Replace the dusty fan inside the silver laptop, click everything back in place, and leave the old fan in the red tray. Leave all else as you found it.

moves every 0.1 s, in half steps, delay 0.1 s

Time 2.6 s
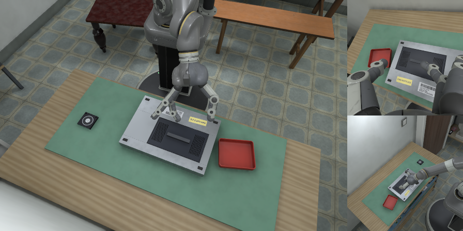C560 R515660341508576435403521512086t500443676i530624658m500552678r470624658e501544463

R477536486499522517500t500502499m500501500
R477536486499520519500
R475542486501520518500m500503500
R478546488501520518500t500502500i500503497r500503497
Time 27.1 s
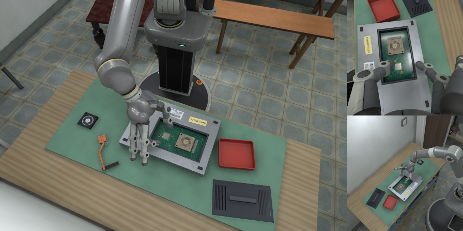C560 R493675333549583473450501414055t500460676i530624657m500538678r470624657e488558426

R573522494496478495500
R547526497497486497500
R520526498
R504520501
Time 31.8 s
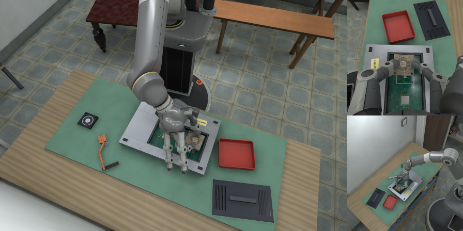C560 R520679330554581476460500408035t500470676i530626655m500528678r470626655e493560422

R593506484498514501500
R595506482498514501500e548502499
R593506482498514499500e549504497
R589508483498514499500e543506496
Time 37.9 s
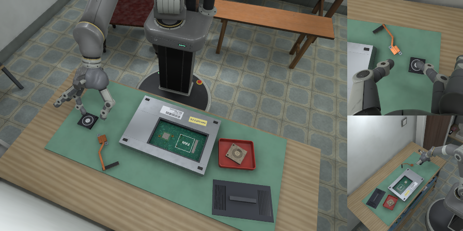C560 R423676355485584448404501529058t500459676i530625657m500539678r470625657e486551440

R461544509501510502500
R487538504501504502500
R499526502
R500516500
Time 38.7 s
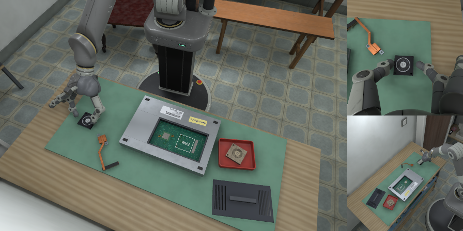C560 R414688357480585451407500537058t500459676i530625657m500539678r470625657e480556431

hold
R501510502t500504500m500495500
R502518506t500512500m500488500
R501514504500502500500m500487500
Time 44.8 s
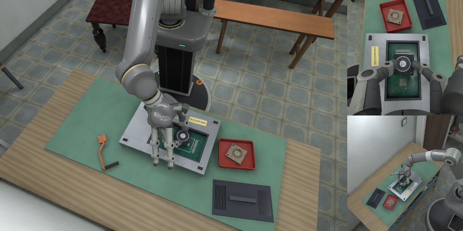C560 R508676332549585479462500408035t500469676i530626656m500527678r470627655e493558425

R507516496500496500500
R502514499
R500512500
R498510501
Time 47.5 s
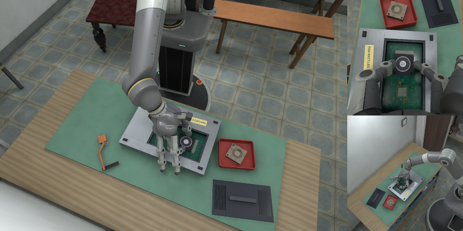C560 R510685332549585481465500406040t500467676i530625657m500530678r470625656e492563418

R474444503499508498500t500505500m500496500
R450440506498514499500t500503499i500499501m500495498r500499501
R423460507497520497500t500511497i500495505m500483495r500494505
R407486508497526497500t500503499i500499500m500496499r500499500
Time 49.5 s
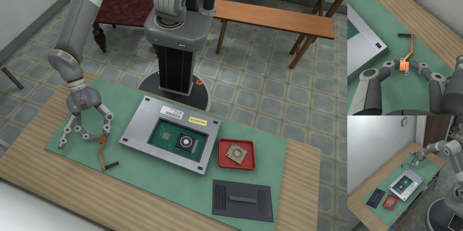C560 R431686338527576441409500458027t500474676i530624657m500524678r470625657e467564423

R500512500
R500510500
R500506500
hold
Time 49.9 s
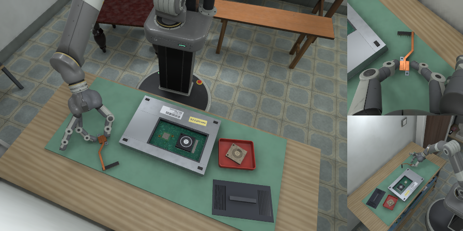C560 R431689338527576441409500458027t500474676i530624657m500524678r470625657e466565422

hold
R501510502t500505500m500496500
R501518502m500495500
R500514500t500506500
Rt500505500m500495500
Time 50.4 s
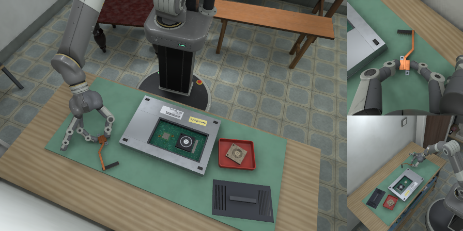C560 R431691338527576441409500459022t500476676i530624657m500522678r470625657e465566421

Rt500505500m500495500
Rt500505500m500495500
Rt500506500m500495500
Rt500506500m500495500
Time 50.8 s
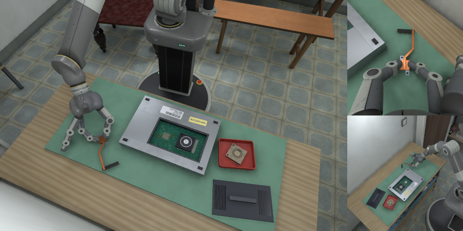C560 R431691338527576441409500459012t500482676i530624657m500516678r470625657e465566421

Rt500506500m500500499
Rt500506499m500500499
Rt500502499m500496499
Rt500513494i500497503m500477491r500498502
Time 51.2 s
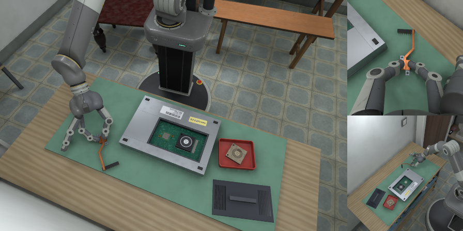C560 R431691338527576441409500459007t500487676i530624657m500517678r470625657e465566421

Rt500524487i500494505m500459478r500494505
Rt500533480i500493506m500449466r500492506
R502494499i500492506m500449465r500492506
R500484500i500492506r500492506
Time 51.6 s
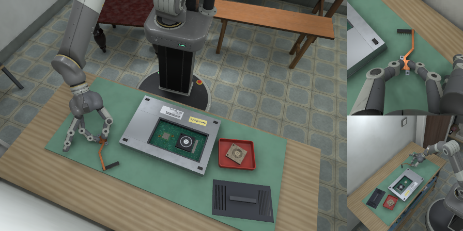C560 R431691338527576441409500459006t500486676i530619662m500516679r470618663e465566421

R500468500t500529483i500492506m500455471r500492505
R500454500t500524487i500492505m500461478r500492505
R500452500t500519490i500492505m500469484r500492505
R498462501t500521489i500492505m500466482r500492505
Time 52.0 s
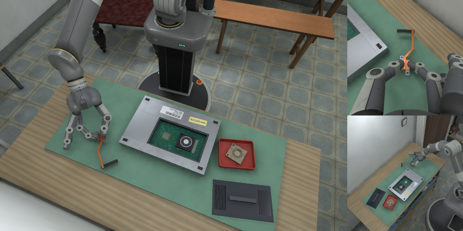C560 R431684338527576441409500459006t500486676i530609668m500516679r470609669e467563424

R500478500t500524487i500492505m500461478r500492505
R500490500500500500500t500527485i500492505m500457474r500492504
R500498500t500530482i500492504m500453469r500492504
Rt500533480i500495502m500449465
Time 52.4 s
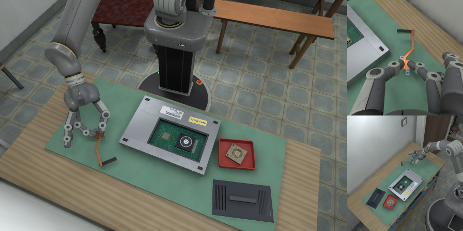C560 R431680338526577441409500459006t500486676i530600674m500516679r470600674e469561427

Rr500496502
Ri500517490r500516491
Ri500519488r500519489
Ri500519488r500519488
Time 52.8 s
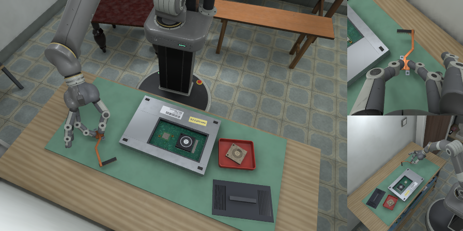C560 R431680338527577441409500459006t500486676i530604672m500516679r470603673e469561426

Ri500516488r500518486
Rr500514489
Ri500509493
hold
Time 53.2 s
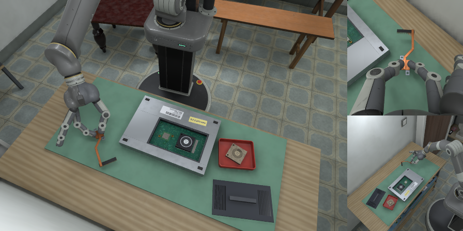C560 R431680338527577441409500459006t500486676i530623658m500516679r470625657e469561426

hold
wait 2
R519498501500494500500
R542496501500484500500
R566494500499476498500
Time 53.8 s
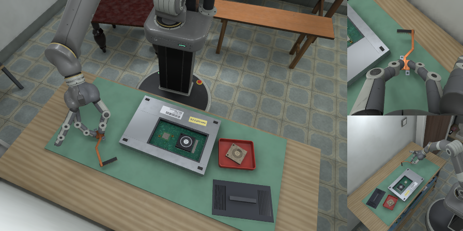C560 R433680338528577442410500457006t500486676i530626655m500516679r470626655e469561427

R584494501499470498500
R594492502499466498500e521494500
R598490501499464498500e522496498
R598492501499462498500
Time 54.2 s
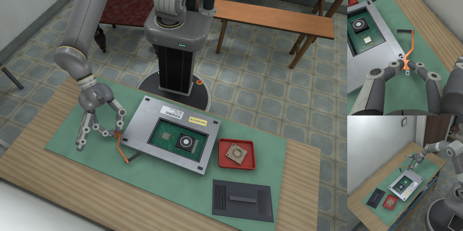C560 R450678338540576449421500439006t500486676i530626656m500516679r470626655e472559427

R596494502499462498500
R598492501498464499500
R598492499499464498500
R594494500499466498500
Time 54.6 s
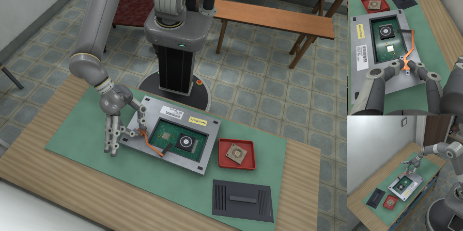C560 R472677339553575461441500419006t500486676i530626656m500516679r470626655e476559427

R581500500499470498500
R558510500499478498500
R531516500499488498500
R513516501499494498500
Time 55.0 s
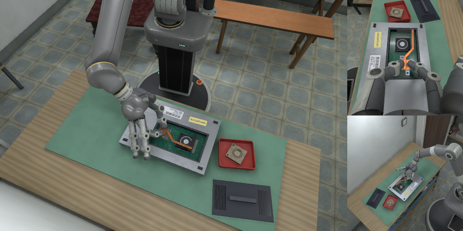C560 R490677339561575474461500408006t500486676i530626656m500516679r470626655e479560425

R502512501
R500512500
R500512500
hold
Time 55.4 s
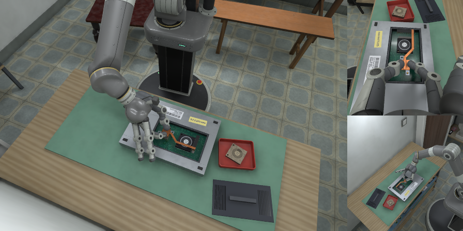C560 R492680339562575476463500407006t500486676i530626656m500516679r470626655e479561422

hold
hold
hold
R500514500
R500526500501500502500
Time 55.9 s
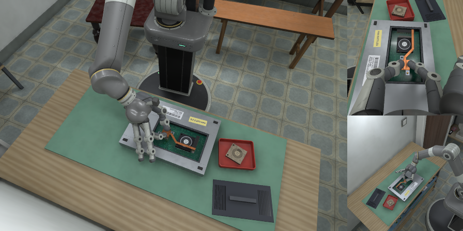C560 R492681340562575476463500407006t500486676i530626656m500516679r470626655e479562422

R498526501
R500518500
hold
hold
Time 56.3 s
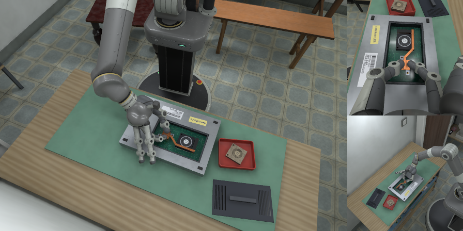C560 R492686340561575476463500407006t500486676i530626656m500516679r470626655e478564419

hold
R502510499
R504518499
R506524498
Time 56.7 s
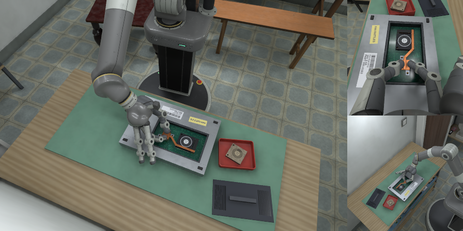C560 R492686339561575475463500407006t500486676i530626656m500516679r470626655e478564419

R508530498
R510534497
R510536497
hold
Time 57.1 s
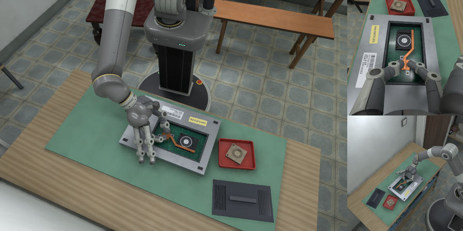C560 R492687339562574475463499407007t500486676i530626656m500516679r470626655e477564419

R510534497
R506524498
R504514499
R502506501
R501500502
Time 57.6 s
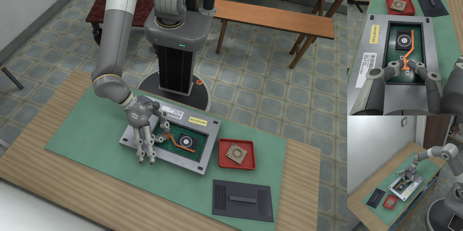C560 R492687339562575475463500407007t500486676i530626656m500516679r470626655e477564419

R501496502
R499496502
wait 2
Rt500518492m500471486
Rt500500501m500499500
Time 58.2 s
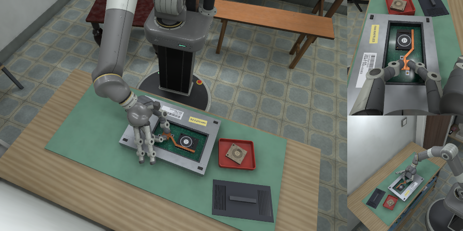C560 R492687339561575475463500407007t500486676i530626656m500516679r470626655e478564420

Rt500498500m500502500
R498496501t500497500m500503500
Rt500495500m500504500
Rt500494500m500502500
Rt500496500i500499501r500499501
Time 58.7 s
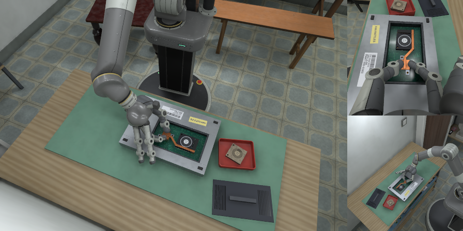C560 R491686340561575476463500407011t500484676i530626656m500518679r470626655e478564420

Rm500499499
hold
Rr500499501
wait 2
R502480499t500492500m500508500
R504458499500502500500t500483500m500516500
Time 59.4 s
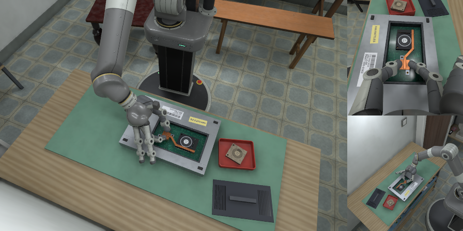C560 R491686340561575476463500407015t500480676i530625656m500518678r470625657e478564420

R519440486500510500500t500476500m500523500
R536438473500520500500t500472500m500527500
R553462460500528500500e544478525
R562488453500534500500e544488510
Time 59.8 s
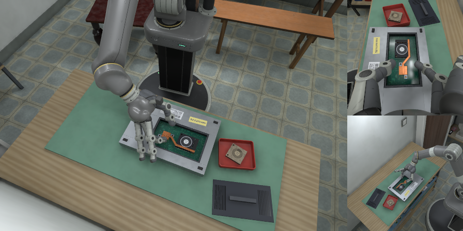C560 R495675336559575471456500410056t500460677i530625656m500539678r470625657e482558426

R566502448499536498500e541494505
R566504448498536501500m500502500
R564504449498536501500
R566504448498538501500
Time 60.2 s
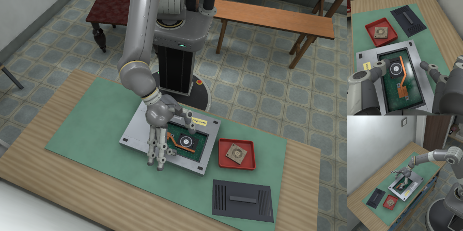C560 R509673325550575457434500425080t500447676i530625656m500551678r470625657e492557427

R566504448498538501500
R566504448498536501500
R566504448498536501500
R566504448498536501500
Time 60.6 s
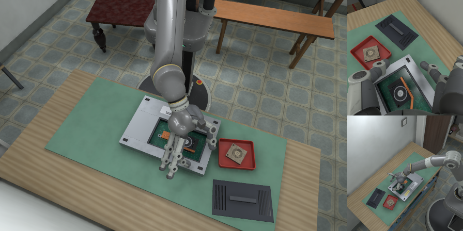C560 R524674313536575445416500445081t500447676i530625656m500551678r470625657e501558426

R560504454498534501500
R553504458499530502500
R547502460501526502500
R547502462498524501500e597534497
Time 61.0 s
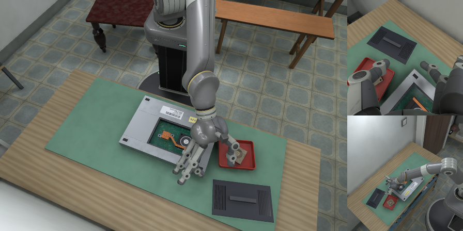C560 R536675303521575437405500468081t500447676i530625656m500551678r470625657e515562424

R546504464498524501500e598542501
R545504462498526501500e612556506
R553502458498530501500e625576508
R558504455498532501500e623592507
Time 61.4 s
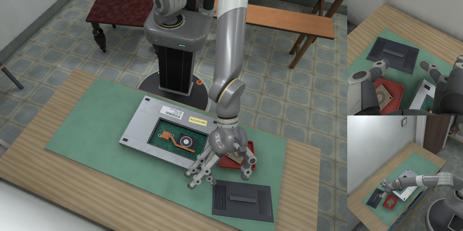C560 R546676295510575434401501486081t500447676i530625656m500551678r470625657e538572424

R554520458499530502500e606604499
R547538462499526502500e585608493
R531542477498516501500e552580492
R512536490
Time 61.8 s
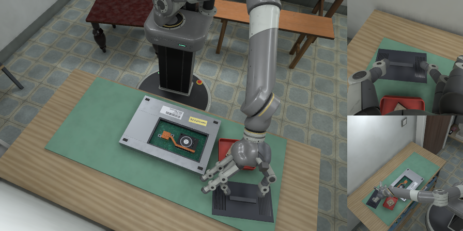C560 R557680285494575434400500508081t500447676i530625656m500551678r470625657e561593423

R498524499
R498516501
R500512500
R498510501
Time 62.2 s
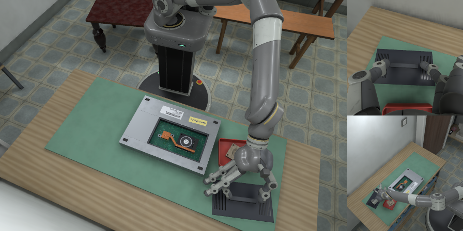C560 R559686284493574434401500510081t500447676i530625656m500551678r470625657e563599422

R498508501
hold
hold
hold
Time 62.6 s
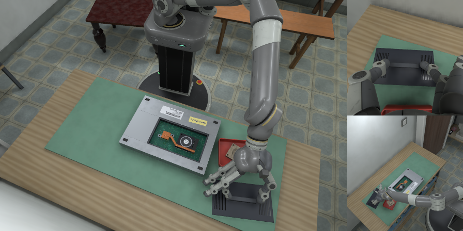C560 R559688284493574434401500510081t500447676i530625656m500551678r470625657e563599422

R500508500t500507500m500493500
R501516502500502500500t500511500m500488500
R499514502t500511500m500488500
Rt500512500m500488500
R500500500t500504500m500499500
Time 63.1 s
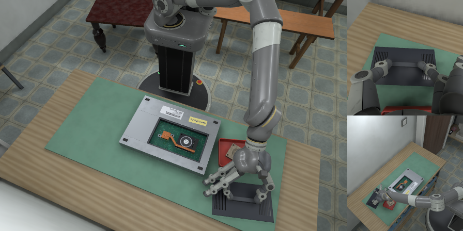C560 R559690284492574434401500511065t500455676i530625656m500543678r470625657e564601422

Rt500512497i500497502m500480495r500498502
Rt500525492i500494505m500460486r500494505
Rt500535488i500492507m500446477r500491508
Ri500492506r500491507
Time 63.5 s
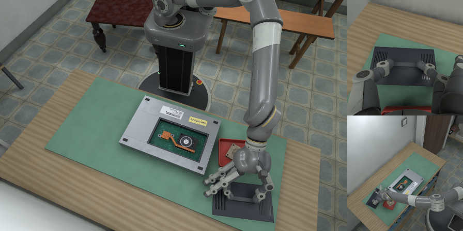C560 R559690284492574434401500511062t500457676i530622659m500542678r470623659e564601422

Ri500492506r500492506
Ri500492506r500492506
Ri500492505r500492505
Ri500492505r500492505
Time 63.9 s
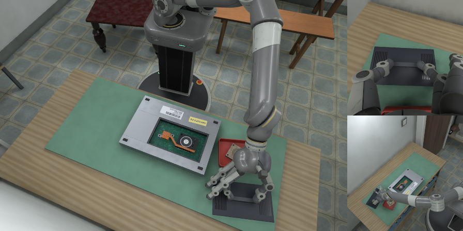C560 R559690284492574434401500511061t500457676i530613666m500542679r470613667e564601422

Ri500492505
R500498500i500492505r500493504
R500488500i500492504
R500474500
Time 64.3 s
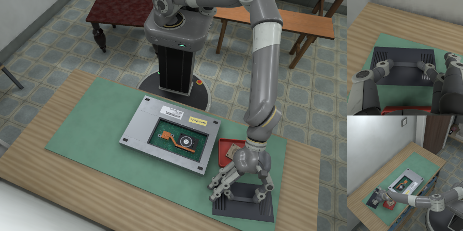C560 R559690284492574434401500511061t500457676i530604672m500542679r470605672e564601422

R498460501r500495502
R498452501i500497501
R500458500
R500470500i500497501r500493503
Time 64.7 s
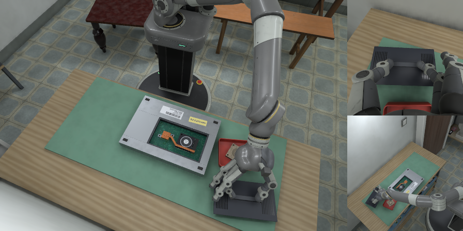C560 R559682284492574434401500511061t500457676i530597675m500542679r470603672e563597423

R500484500
R500494500r500492504
hold
hold
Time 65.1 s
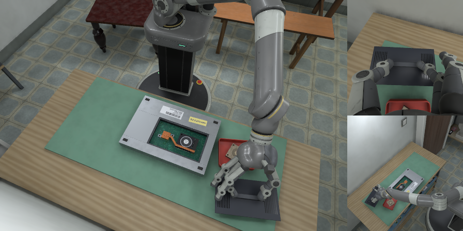C560 R559678284492574434401500511061t500457676i530595676m500541679r470602672e563596424

Ri500514493r500514491
Ri500520489r500519487
Ri500519488r500519487
Ri500518487r500518486
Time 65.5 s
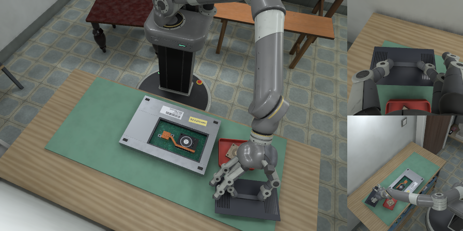C560 R559678284492574434401500511061t500457676i530605671m500542679r470611667e563596424

Ri500514489
Rr500505495
Ri500506495
Rr500499501
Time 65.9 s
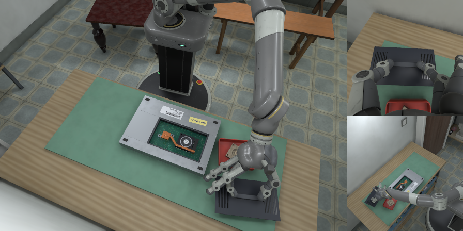C560 R559678284492574434401500511061t500457676i530624658m500542679r470628654e563596424

hold
hold
R485498515
R469496532500504500500
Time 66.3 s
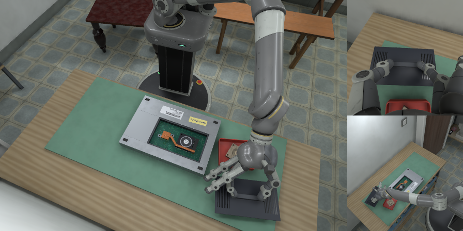C560 R559678285492574434401500511061t500457676i530626655m500542679r470627655e563596424

R450492550500508500500
R437492564500510500500
R428494570500510500500
R425492573500510500500
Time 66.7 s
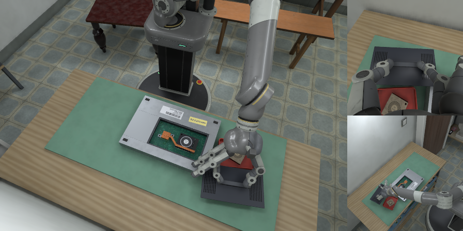C560 R547677296489574434401500517061t500457676i530626655m500542679r470627655e562587431

R426492575501512502500
R426494575501512502500
R425494573502512501500
R425492573502512501500
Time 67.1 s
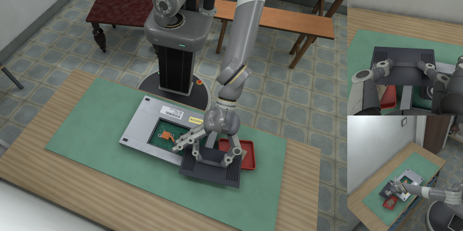C560 R530675313483574435403500524061t500457676i530627655m500542679r470627655e557575441

R425492573501510502500
R427494573500510500500
R428496568500512500500
R436500562501510502500
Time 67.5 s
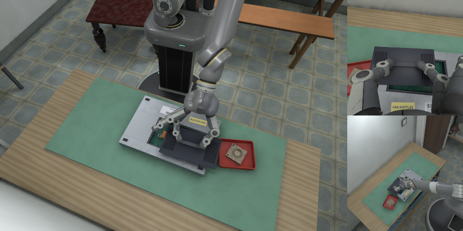C560 R514674329479574436405500532061t500457676i530627655m500542679r470627655e549565449

R458510543502508501500
R475518522
R490518507
R497514503
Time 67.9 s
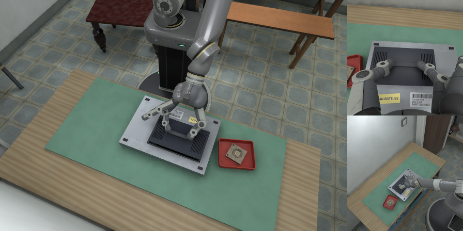C560 R506677337475574438407499536061t500457676i530627655m500542679r470627655e544561452

R500512500
R500510500
R500506500
hold
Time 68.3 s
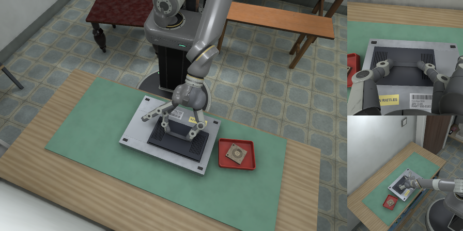C560 R505679337475574438407499536061t500457676i530627655m500542679r470627655e543561450

hold
R499510498
R499520498
R499514498
